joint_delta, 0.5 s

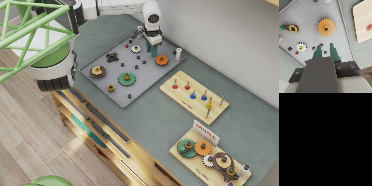R joints -52 81 92 90 -81 -88 -21, 826 39 908, 0 0 -100, -29 -96 1, 29. Torso joints 407. Base. Camera 87 -632 1916, 42 43 -80, 70 -71 -2

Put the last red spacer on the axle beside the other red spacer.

R390499513441501523761500 T498 B500500500
